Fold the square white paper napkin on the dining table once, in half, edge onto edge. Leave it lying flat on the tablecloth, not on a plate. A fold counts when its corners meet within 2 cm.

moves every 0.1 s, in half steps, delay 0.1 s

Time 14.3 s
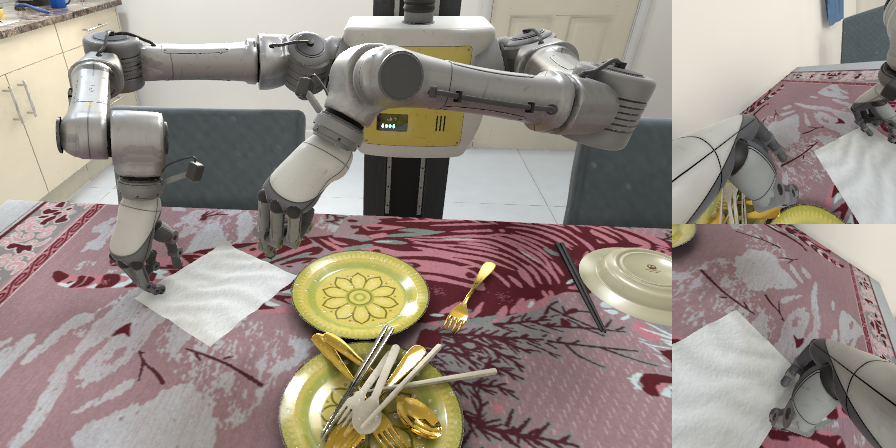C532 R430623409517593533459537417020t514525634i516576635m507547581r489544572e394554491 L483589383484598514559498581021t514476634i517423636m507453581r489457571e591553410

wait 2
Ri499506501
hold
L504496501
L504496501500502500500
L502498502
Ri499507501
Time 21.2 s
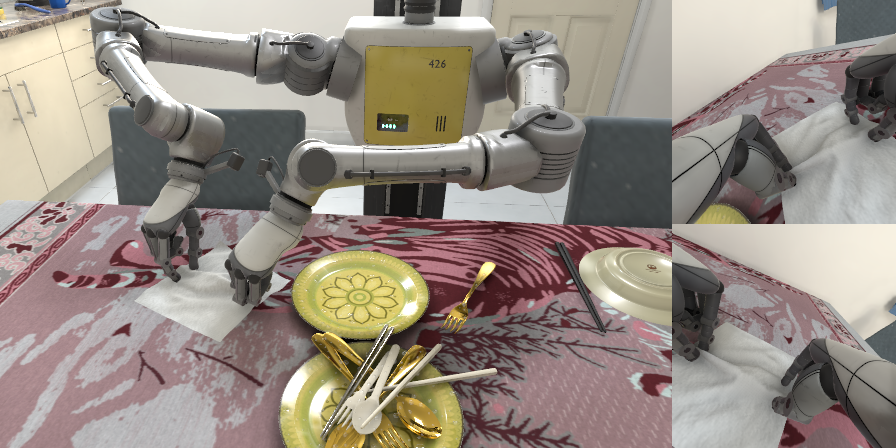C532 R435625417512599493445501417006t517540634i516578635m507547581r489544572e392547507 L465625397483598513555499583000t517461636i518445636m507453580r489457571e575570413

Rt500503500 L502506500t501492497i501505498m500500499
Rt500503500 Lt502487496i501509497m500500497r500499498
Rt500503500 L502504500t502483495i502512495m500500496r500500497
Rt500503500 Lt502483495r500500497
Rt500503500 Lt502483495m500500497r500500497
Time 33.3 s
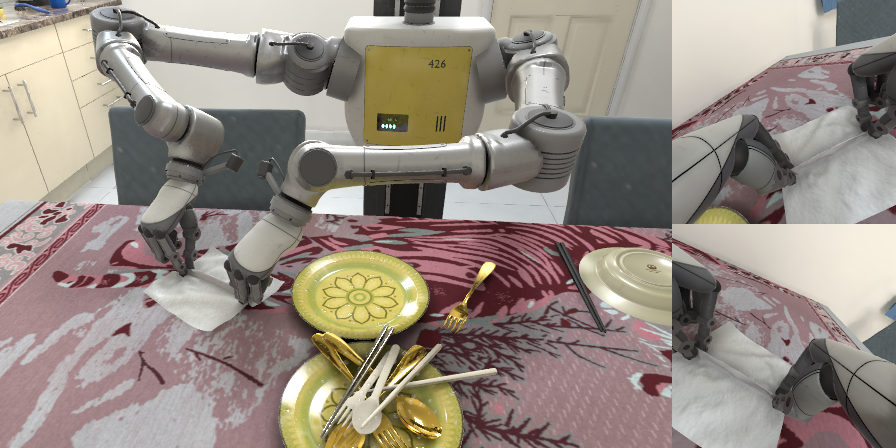C532 R434625416510599490445497417000t517541634i518555636m507549568r489547560e392547508 L464625396482598511556501583000t517458635i521445636m507452568r489453560e575570413

Rt502515495 Lt502482493
Rt502515495 Lt502482493
Rt502515495 Lt502482494
Rt502515495 Lt502482494
Rt502515495 Lt502482494
Rt502515495 Lt502482494
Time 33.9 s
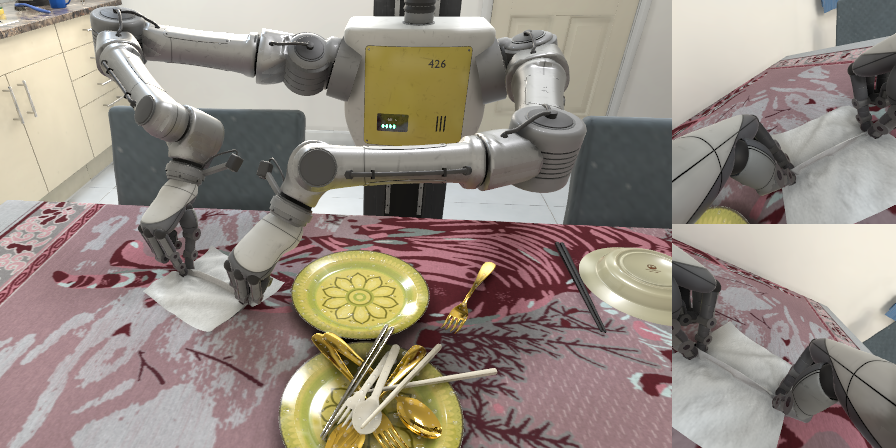C532 R434625416510599490445497417000t517541634i518555636m507549568r489547560e392547508 L464625396482598511556501583000t517458635i521445636m507452568r489453560e575570413

Rt502515495 Lt502482494
Rt502515495 Lt502482494
Rt502515495 Lt502482494
Rt502515495 Lt502482493
Rt502515495 Lt502482493
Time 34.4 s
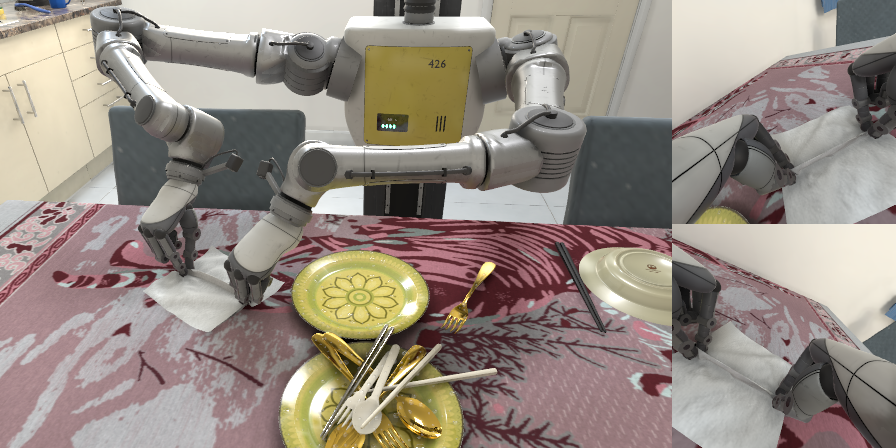C532 R434625416510599490445497417000t517541634i518555636m507549568r489547560e392547508 L464625396482598511556501583000t517458635i521445636m507452568r489453560e575570413

Rt502515495 Lt502482494
Rt502515495 Lt502482494
Rt502515495 Lt502482494
Rt502515495 Lt502482494
Rt502515495 Lt502482494
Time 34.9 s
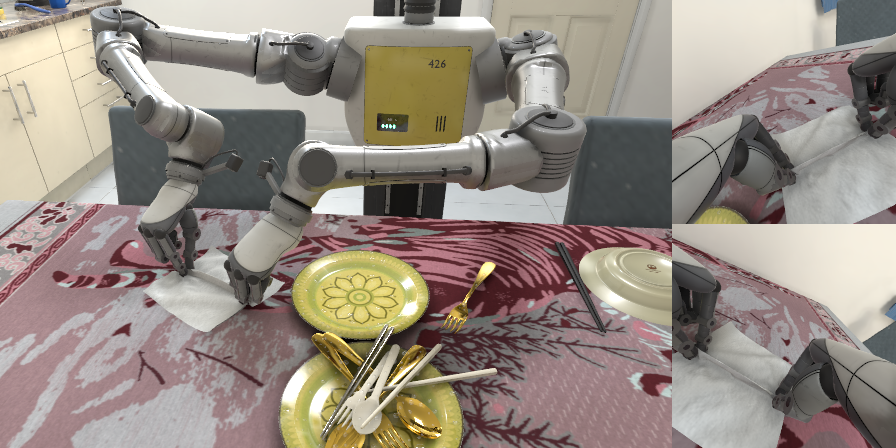C532 R434625416510599490445497417000t517541634i518555636m507549568r489547560e392547508 L464625396482598511556501583000t517458635i521445636m507452568r489453560e575570413

Rt502515495 Lt502482494
Rt502515495 Lt502482494
Rt502515495 Lt502482494
Rt502515495 Lt502482494
Rt502515495 Lt502482494
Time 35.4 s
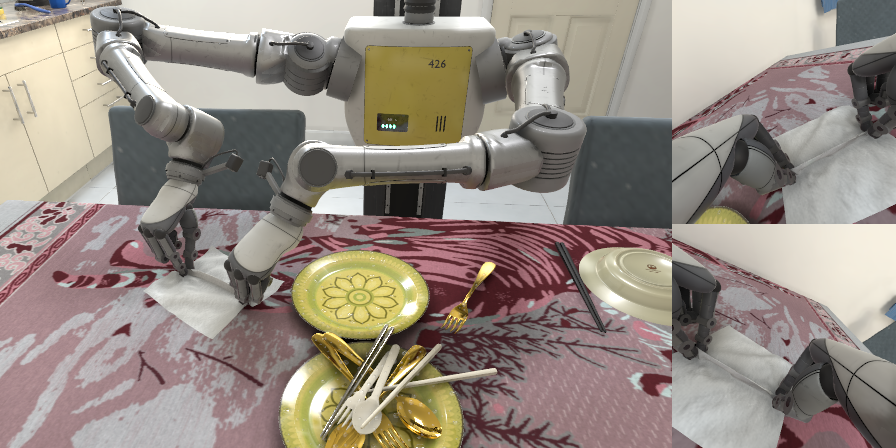C532 R434625416510599490445497417000t517541634i518555636m507549568r489547560e392547508 L464625396482598511556501583000t517458635i521445636m507452568r489453560e575570413

Rt502515495 Lt502482494
Rt502515495 Lt502482494
Rt502515495 Lt502482493
Rt502515495 Lt502482493
Rt502515495 Lt502482493
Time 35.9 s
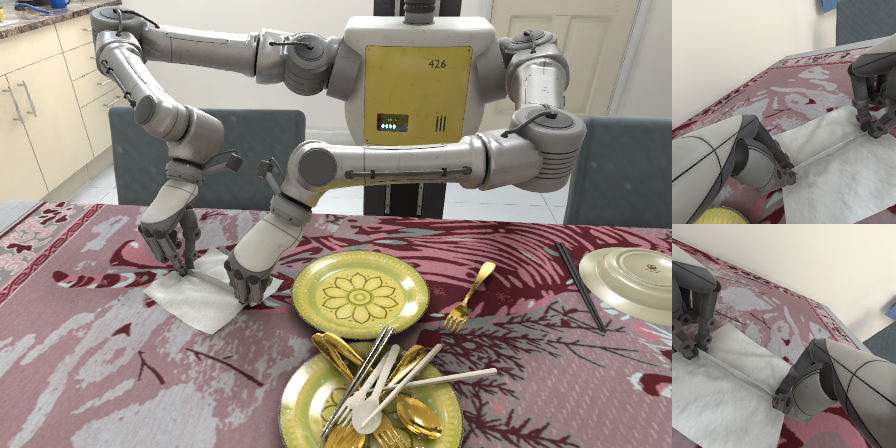C532 R434625416510599490445497417000t517541634i518555636m507549568r489547560e392547508 L464625396482598511556501583000t517458635i521445636m507452568r489453560e575570413

Rt502515495 Lt502482494
Rt502515495 Lt502482494
Rt502515495 Lt502482494
Rt502515495 Lt502482494
Rt502515495 L502498502t502482494
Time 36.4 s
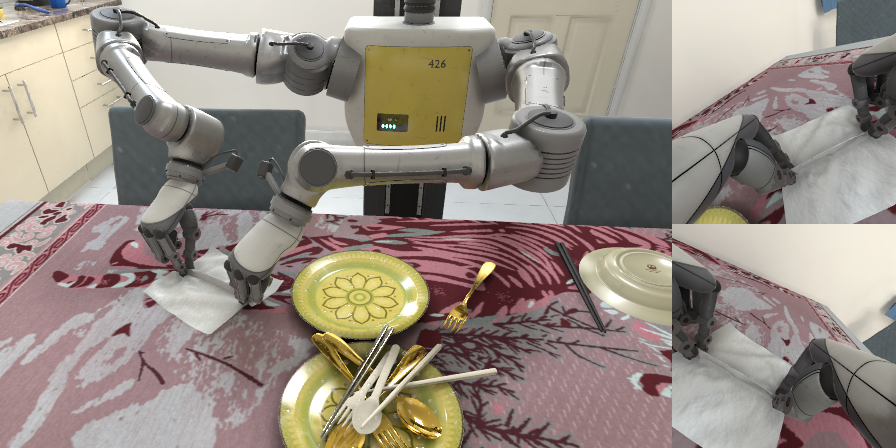C532 R434625416510599490445497417000t517541634i518555636m507549568r489547560e392547508 L464625396482598511556501583000t517458635i521445636m507452568r489453560e575570413

Rt502515495 L500496500502500498500t502485495i500516494m500500501r500501501
Rt502515495 L500494498505500495500t500494497i498505497m500501506r500502505
Rt502515495 L497492496507500495500t499504499i496493500m500499508r500501507
Rt502515495 L497494492509500495500t499506499i496489500m500501509r500502509
Rt502515495 L497496494507500495500t499507500i497489500m500500506
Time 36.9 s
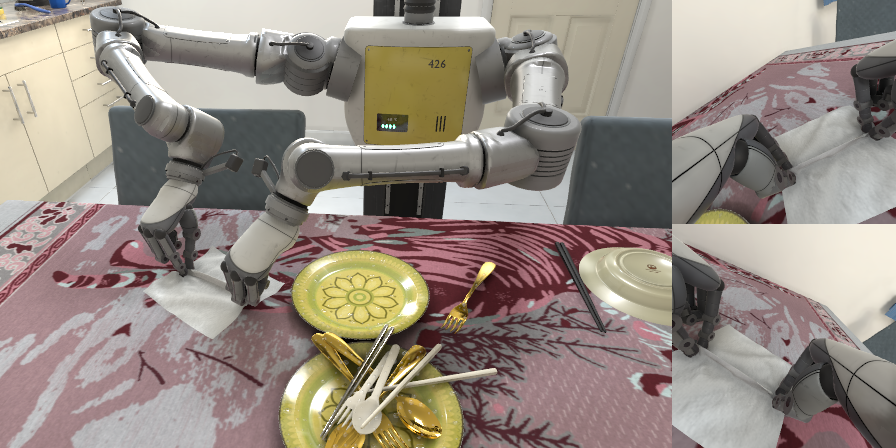C532 R434625416510599490445497417000t517541634i518555636m507549568r489547560e392547508 L464624395486598516555494583000t517461634i518439635m507452576r489455568e573569414

Rt502515495 Lt499504500i498494500m500501504
Rt502515495 L502498500i499499500
Rt502515495 L502498500500500500500
Rt502515495
Rt502515495
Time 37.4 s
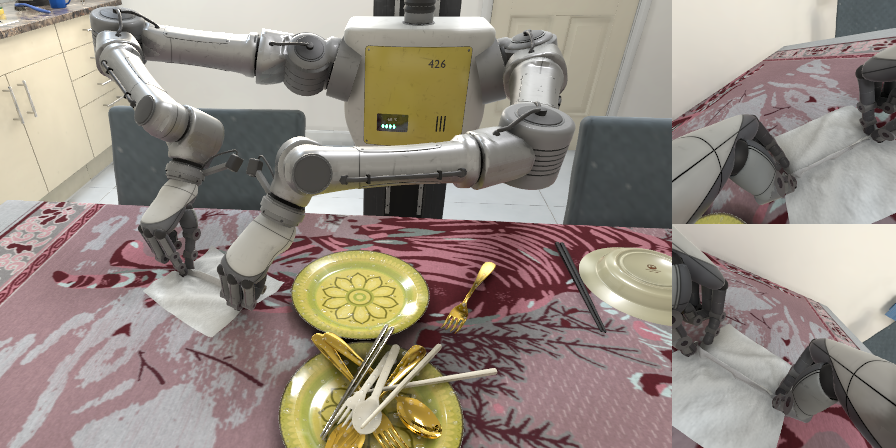C532 R434625416510599490445497417000t517541634i518555636m507549568r489547560e392547508 L464624395488598518555492583005t516465634i517434636m507453580r489456571e572569414

Rt502515495
Rt502515495
Rt502515495
Rt502515495 L502500500
Rt502515495
Rt502515495
Rt502515495
Rt502515495
Rt502515495 Lt500502500i500498500
Rt502515495 L499498504498500502500
Rt502515495 L497498508
Rt502515495 L499500506
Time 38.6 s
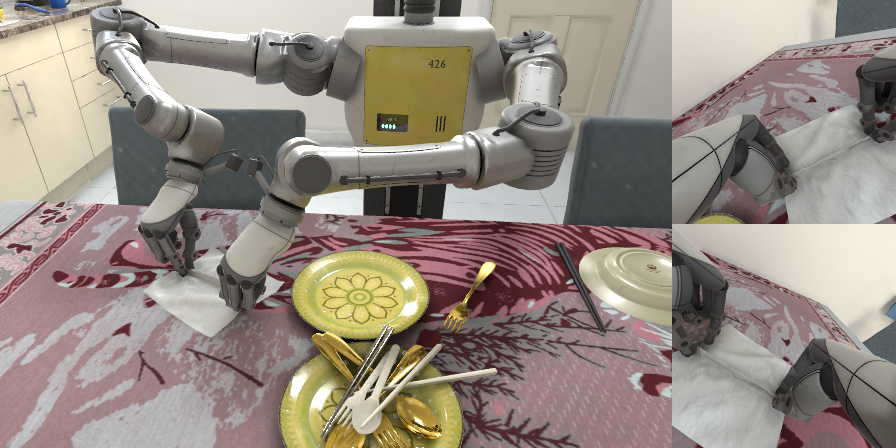C532 R434625416510599490445497417000t517541634i518555636m507549568r489547560e392547508 L463624395487598517556493583007t516466634i517433635m507453580r489456571e572569414

Rt502515495 L501502504
Rt502515495 L502504502
Rt502515495 L502504502
Rt502515495
Rt502515495 L502502502
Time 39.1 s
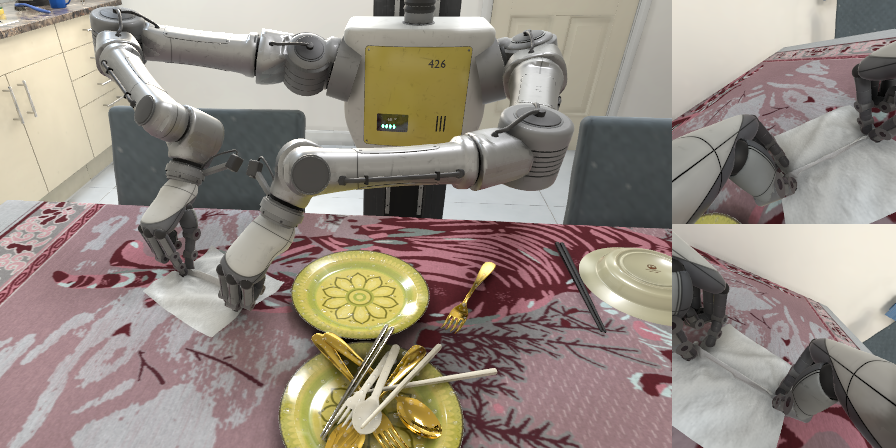C532 R434625416510599490445497417000t517541634i518555636m507549568r489547560e392547508 L463625396487598517556493583008t516467634i517433635m507453580r489456571e572570414

Rt502515495
Rt502515495
Rt502515495 Li499499500
Rt502515495
Rt502515495 Lt500498500i500501500
Rt502515495 L502504502t501496500i501504500
Rt502515495 L505506503
Rt502515495 L505506505t500496500i500505500
Rt502515495 L505506507500500500500t500497500i500505500
Rt502515495 L507506509t500497500i500506500
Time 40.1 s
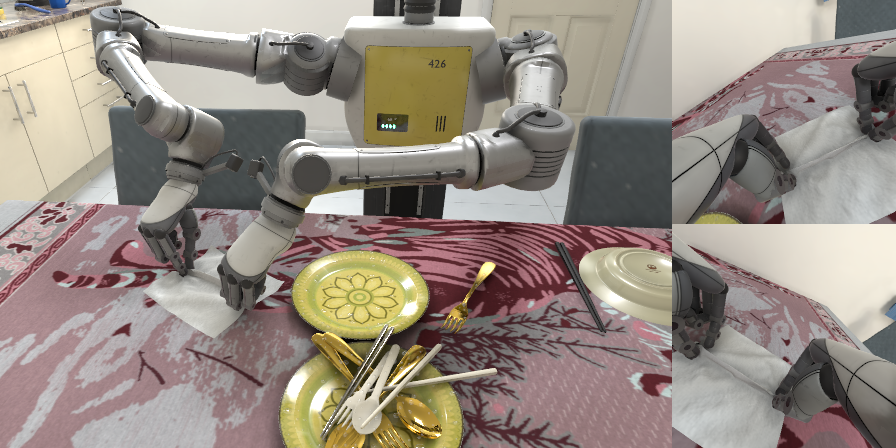C532 R434625416510599490445497417000t517541634i518555636m507549568r489547560e392547508 L463625396486598517555494583001t517461634i517436636m507453580r489456571e572570414

Rt502515495 L507506509t501497500i501507499
Rt502515495 L505506507t501497500i501507499
Rt502515495 L503506508t501497500i501507499
Rt502515495 Lt501497500
Rt502515495 Lt501496500i501506498
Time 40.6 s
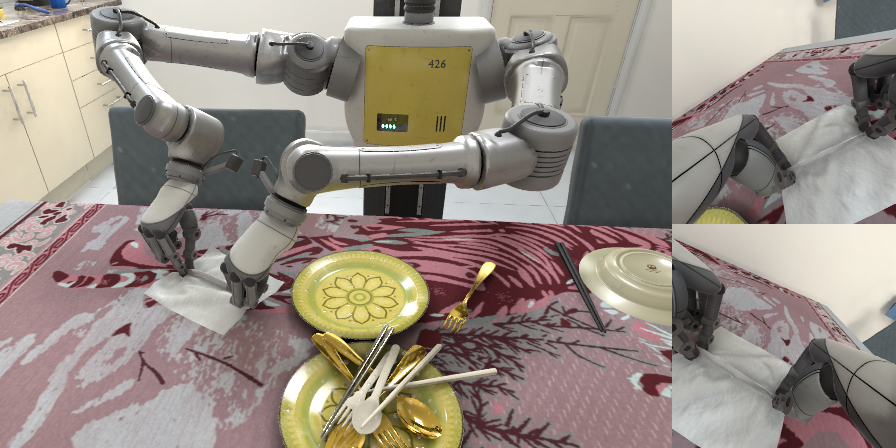C532 R434625416510599490445497417000t517541634i518555636m507549568r489547560e392547508 L464625397486598516555494583000t517458634i518442636m507453580r489456571e573570414

Rt502515495 L503504504i501506498
Rt502515495 Lt501494500i500502500
Rt502515495 Lt500496500
Rt502515495 Lt501493498i501507498m500500499
Rt502515495 Lt501488496i502513496m500500497r500500497
R502500502502500500500t502515495 L502500502500498500500t502485495i503516495m500500496
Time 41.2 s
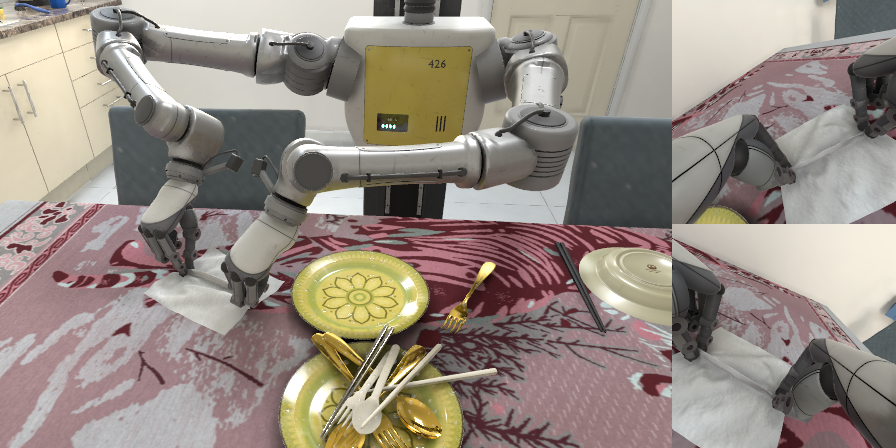C532 R434625416510599490445497417000t517541634i518555636m507549568r489547560e392547508 L464625397486598517555494583000t517457635i518443636m507453579r489456570e573570414

R502486500504498499500t502515495 L503484504496496503500t502485495r500500497
R502470500508496497500t502515495 L503466504493496505500t502485495m500500497r500500497
R502454502507496495500t502515495 L503450504496498503500t501487495i501513495m500500497r500500497
R502446502507498495500t502515495 L502444502502498498500t501490497i500509497m500500497r500499497
R500442500507500495500t502515495 L500442500507500495500t501492497i501508497m500500497r500499497
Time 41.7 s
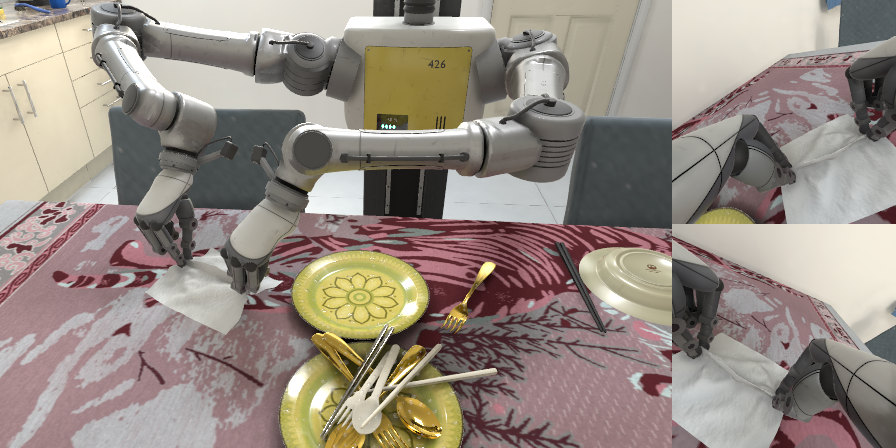C532 R434617417514599496447504416000t517541634i518555636m507549568r489547560e392544510 L464616397484598514553496585000t517457635i518443636m507453574r489456565e574564413

R500442500509500495500t502515495 L500442502509500495500r500499498
R503444504511496494500t502515495 L508444511511496494500
R506450511513490492500t502515495 L513450522513490492500r500500501
R511464523517484489500t502515495 L522464539517484491500
R515478530519478489500t502515495 L526478555519478489500t501491497i501509497
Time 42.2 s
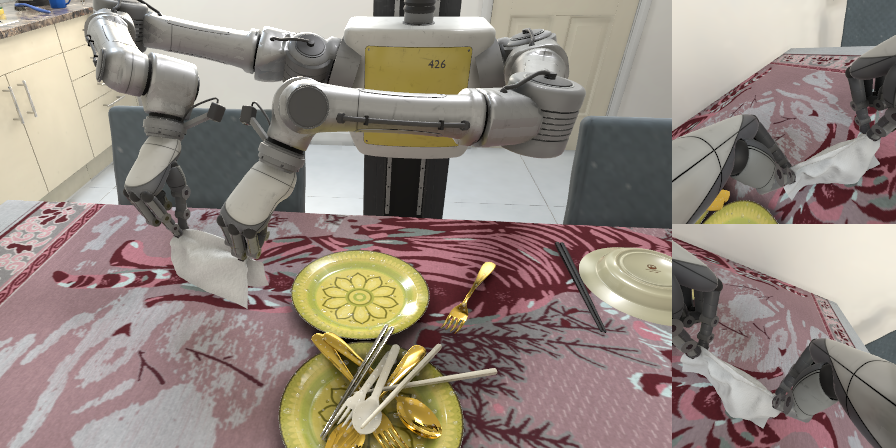C532 R435604419520598508453517414000t517541634i518555636m507549568r489547560e393540512 L466603402489596525547483587000t517457635i518443636m507453572r489455564e572556414

R519488532519474491500t502515495 L529490562521476489500t501490497i501510497r500500499
R519494532521474491500t502515495 L532494566521474491500t501489497i501511497m500499499r500499498e500502500
R519496532521474493500t502515495 L532496564521474493500t501487496i502512496m500499498r500499498
R521496533521474493500t502515495 L532496564521474493500t501486495i502513495m500499497r500499498
R523496533521474495500t502515495 L530496566521474493500t502485495i503514495
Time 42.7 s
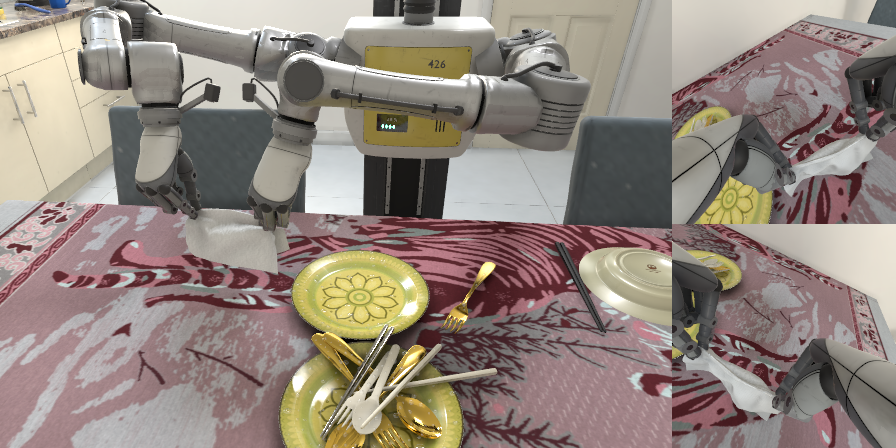C532 R440602428522592531476536410000t517541634i518555636m507549568r489547560e393540512 L474601419488591539524464590000t517457635i518443636m507452570r489454562e573554413

R521496529519476495500t502515495 L527496563521476495500t502485495
R513496518512486498500t502515495 L517498536t501485495m500500499
Rt502515495 L508500513506496497500t502485495r500500499
R504498501502500500500t502515495 Lt501487496i500513495
Rt502515495 Lt501491498i499510497
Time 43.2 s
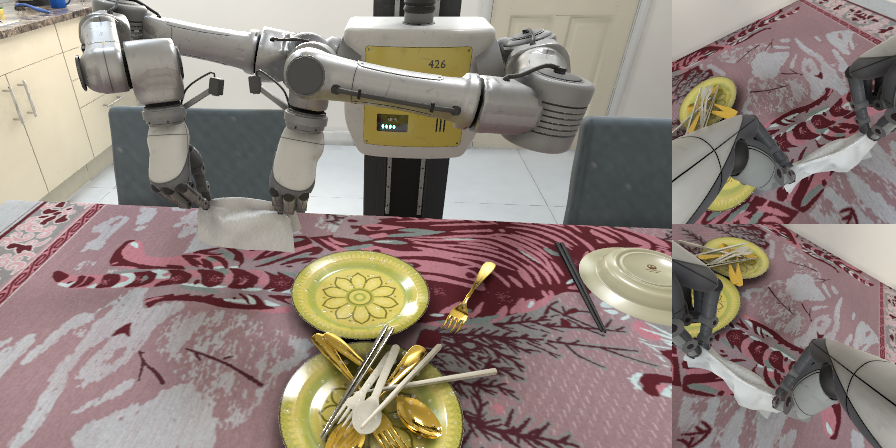C532 R442601433520589542487545412000t517541634i518555636m507549568r489547560e393541510 L478601428486587547512455588000t517456635i519443636m507451568r489454560e574555413

Rt502515495 L502498502t501492498i500508497m500501502r500500502
Rt502515495 Lm500501503r500501503
Rt502515495 Lt501492497
Rt502515495 Lm500500502r500501502
Rt502515495
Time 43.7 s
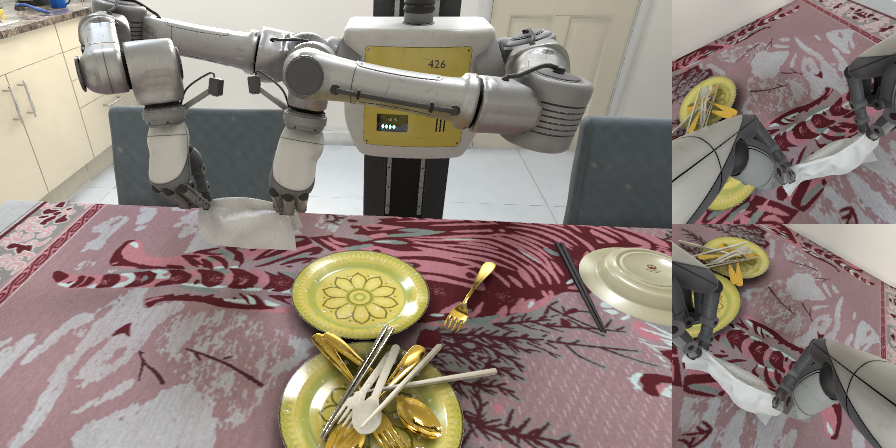C532 R442601433520588542487545412000t517541634i518555636m507549568r489547560e393542509 L478601428486587547513455588000t517456635i518442636m507452571r489455563e574555413

Rt502515495 Lt501492498
Rt502515495 Lt501492498m500500501
Rt502515495 Lt501492498
Rt502515495
Rt502515495
R500500500t502515495 L500502500
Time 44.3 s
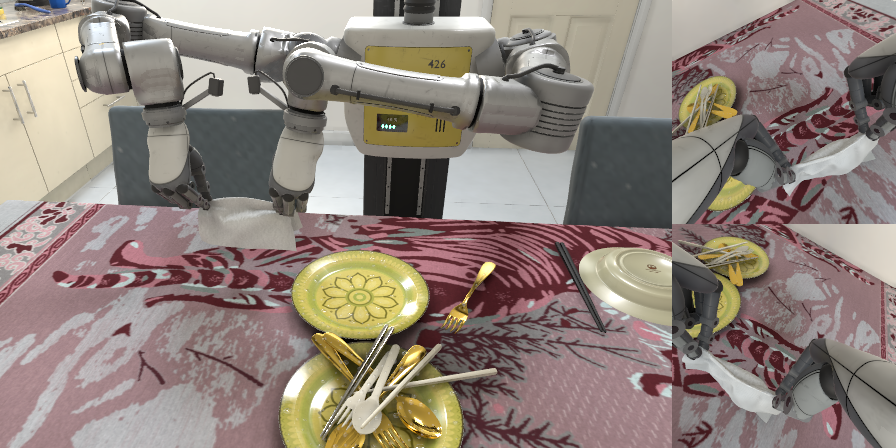C532 R442601433520588542487545412000t517541634i518555636m507549568r489547560e393542509 L478601428486587547513455588000t517456635i518442636m507452572r489455564e574555413

R490514487502500500500t502515495 L492518487502500502500
R480530475504500499500t502515495 L482534472506500501500
R478538459504500499500t502515495 L480540459506500499500
R482534450504500499500t502515495 L482536450504500499500t501492497i501510497
R490528445t502515495 L490528445t501491497i502511497m500500499
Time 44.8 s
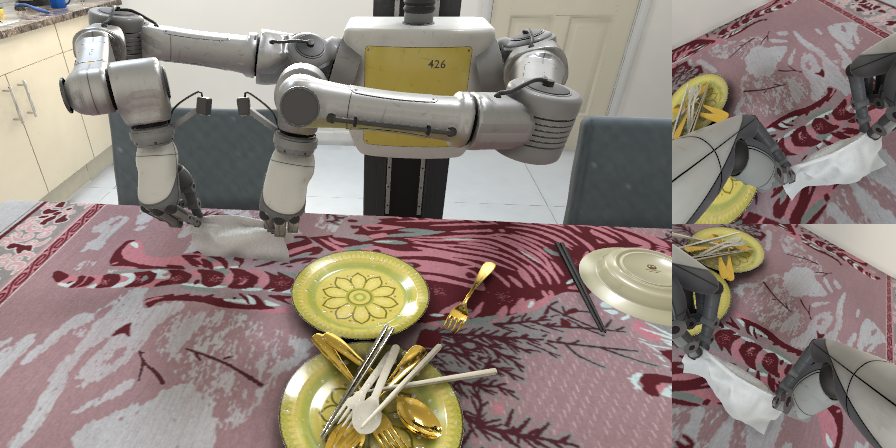C532 R438609424521587545487548413000t517541634i518555636m507549568r489547560e392548502 L473609419487585550513451586000t517456635i518442636m507452572r489455564e571560414

R494524444502500502500t502515495e509526440 L495524442502500502500t501489496i502512496m500500498r500499499
R494520444t502515495 L496520444t501487496i502512496m500499497r500499498
R493518442500500500500t502515495 L493520442502498500500t502485495i502513495r500499497
R494518444500500500500t502515495 L494518444t502483495i503514495m500499498
R494518446t502515495 L492518447t502485495i503514495
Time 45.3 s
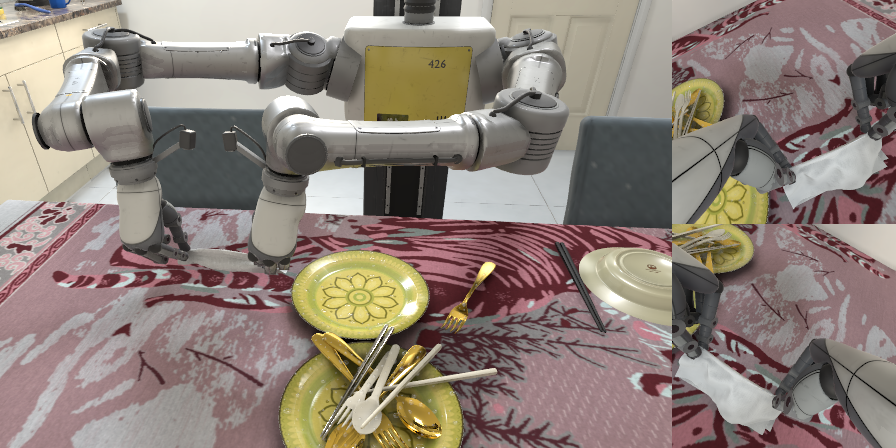C532 R435615409521585547487550415000t517541634i518555636m507549568r489547560e395554487 L471615404487584553512448585000t517457635i518443636m507451569r489454561e567564415

R496518448500500500500t502515495 L495518450t502484495i502516494m500500499
R495518452t502515495 L497518452t502485495
R496518456t502515495 L496518456500500502500t502485495
R496516458t502515495 L496516458t501488496i502512496
R496512462t502515495 L497514464498500500500t501487496i502513496
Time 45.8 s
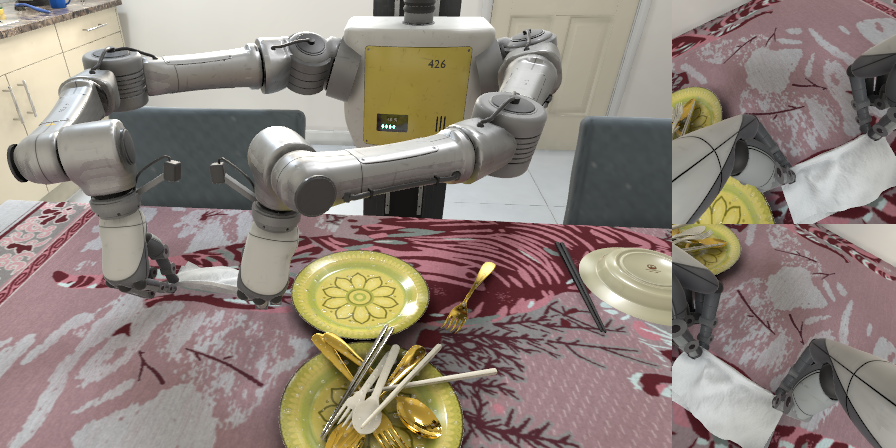C532 R434620397522585548488551415000t517541634i518555636m507549568r489547560e399559478 L469620392487583554513448584000t517457635i518443636m507451568r489454561e562566417

R498508470t502515495 L498510470t502485495i503514495
R500504484t502515495 L500504484t502484495i503515495
R501500496t502515495 Lt502485495i502513495r500499499
Rt502515495 Lt502486496i501512496
R502496502t502515495 Lt501490497i500509497m500500501r500500501
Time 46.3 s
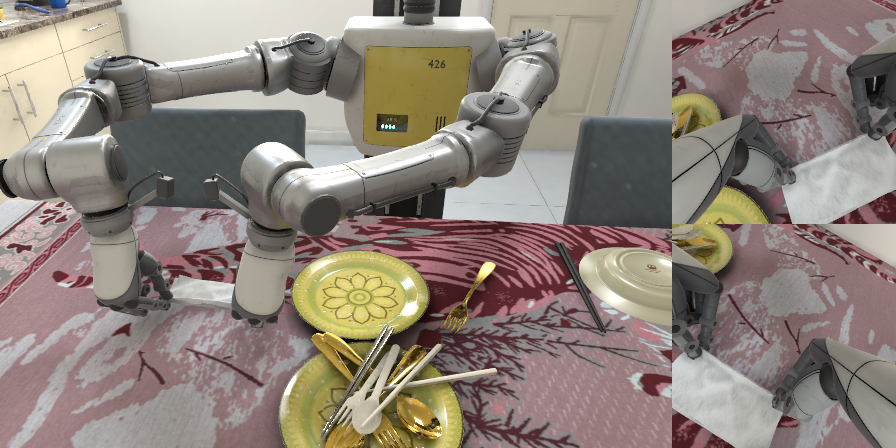C532 R433622391521585548488551415000t517541634i518555636m507549568r489547560e401562472 L468622386487584553513449585000t517457636i519443636m507451568r489453560e558566420

Rt502515495 L502498502t501490497m500501502r500501502
Rt502515495 Lm500501503r500501503
Rt502515495 Lr500501502
Rt502515495 Lm500500502
Rt502515495 Lr500501501
Rt501512496i502487495m500500501r500499501 Lt501492498i501506498m500500501r500501501
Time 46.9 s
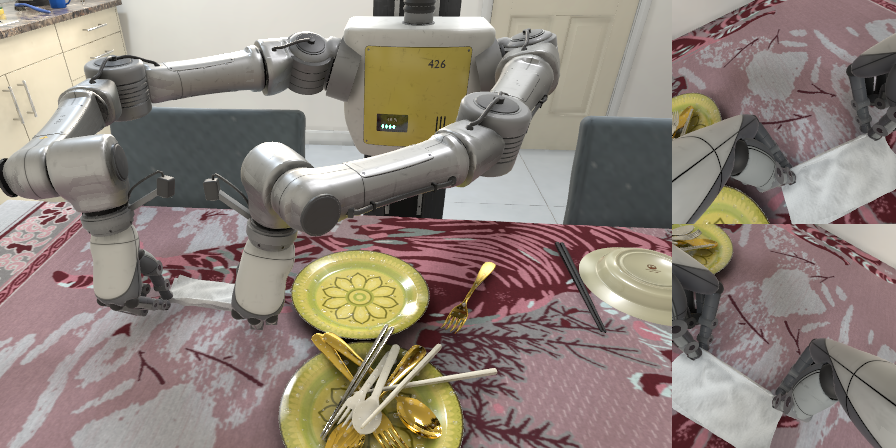C532 R433622391521585547487550415000t517541634i518555636m507549568r489547560e401562472 L468622386487584553512449585000t517458636i518444636m507452572r489455564e558566420

Rt499499499i500502500m500499505r500498505 Lt499504499i499494500m500501504r500501504
Rt497485500i498521502m500499506r500499507 Lt497517499i498480501m500500506r500501506
Rt497480500i498524501m500498509r500498509 Lt497520499i498475500m500500506r500501506
Rt497483500i498521500m500498505 Lt497516499m500500505
Ri500509498m500499504 Lm500500502
Ri500505499m500500502
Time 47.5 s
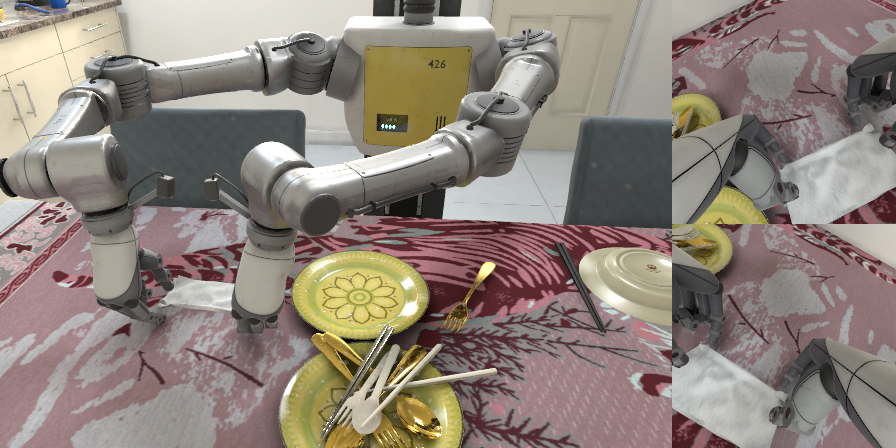C532 R433622391522585547488550415023t514522634i516577636m507546577r489544571e401562472 L468622386487584553512449585024t514478635i516422636m507453580r489457571e558566420

Ri500504499 Li500497500
Rm500501502 Li500496500
hold
Li499496500
Li499496500
R500492498498500502500i499503501 L502492500498500500500i499496500
R499480494492500503500 L503480493492500501500i499496500
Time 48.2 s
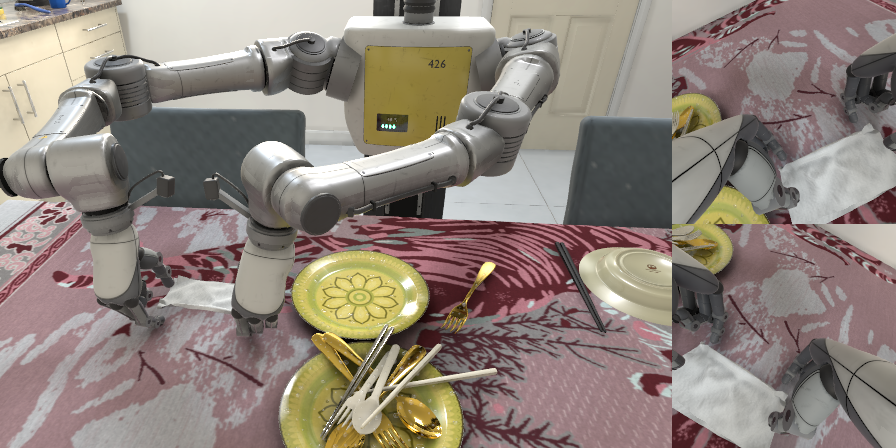C532 R433622391521585547487550415027t514520634i516580635m507547581r489544571e401562472 L468622386487584552512449585027t514479634i516420635m507453580r489457571e558566420

R497470494484500502500i500501500 L505470493484500502500i500498500
R498464502478500503500i500498500 L508464501478500503500i500502500
R498466514472500504500 L510466513472500504500i501502500
R500474524468500505500i500498500 L509474523468500505500e538482482
R503480532466500505500 L509480531468500505500i500501500e534482487
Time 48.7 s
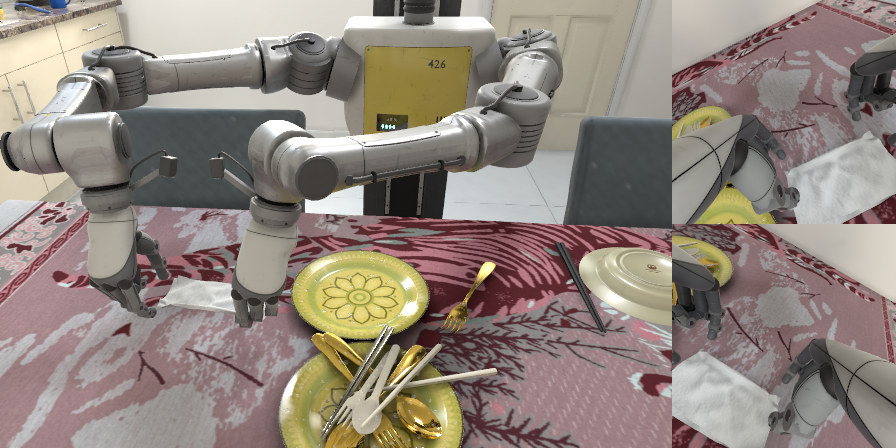C532 R432615391518593531486533407027t514520634i516582635m507547581r489544571e397557483 L470615385485592536513466593028t514479634i516419635m507453580r489457571e567560415

R503484536466500505500e477476574 L509484535468500505500e531480491
R506484538468500503500e482468571 L510484537468500505500
R506484540468500503500 L510484539468500505500
R505492532476500502500 L507490531474500504500
R502494516488500502500 L504494516
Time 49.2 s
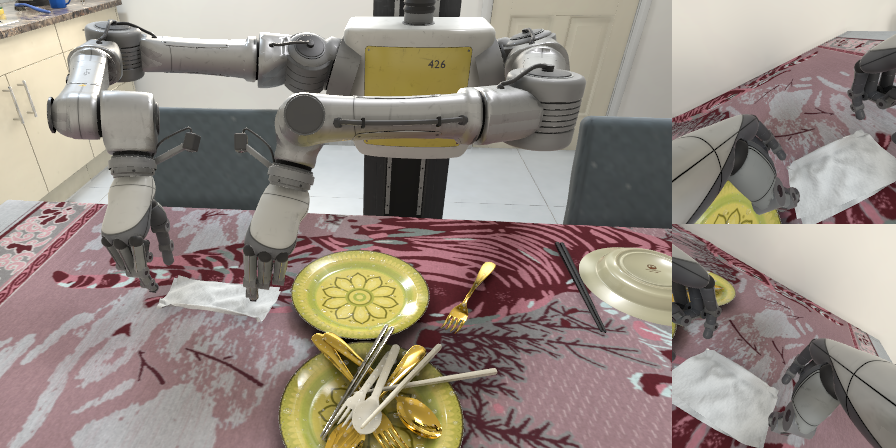C532 R432611399514599502485504401027t514520634i516581635m507547581r489544571e392549503 L471611393480598507514496599027t514479634i516419635m507453580r489457571e573553414

R503498504
R502498500500500500500
hold
hold
hold
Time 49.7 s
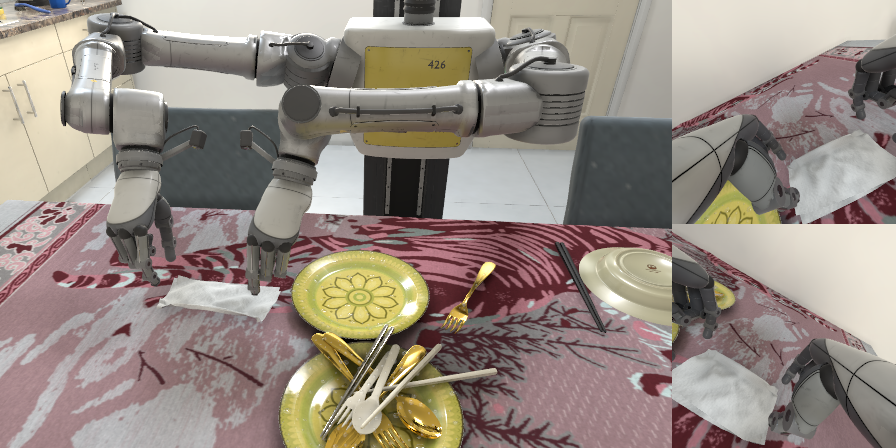C532 R432611400514599498485501401027t514520634i516581635m507547581r489544571e392548503 L471611394479598505514498599027t514479634i516419635m507453580r489457571e573552414

R519508503501500490500t500498500i500502500 L487508508503500508500t500502500i500498500
R531518506503500479500t499497500i500504500 L476518514506500513500t499504500i500496500
R529524504501500482500 L475524512506500511500
R520524501500500488500 L485524506503500508500t500502500
R512524498 L494524501
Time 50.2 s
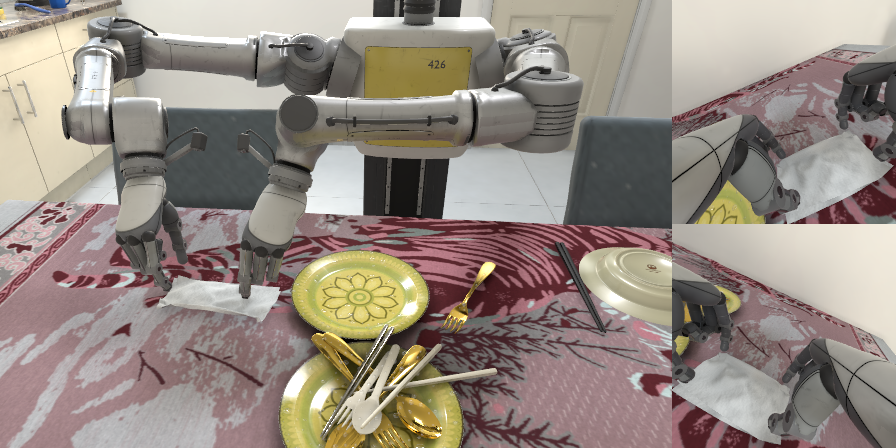C532 R438615400525597500485503401031t513518634i516584635m507547581r489544571e392551503 L466615396473596508514496599033t513483634i516416635m507453580r489457571e571557414

R503524495 L499524496
R501524494 L501524494
R501522494 L501522494
R501518494 L501518494
R501514494 L501514494
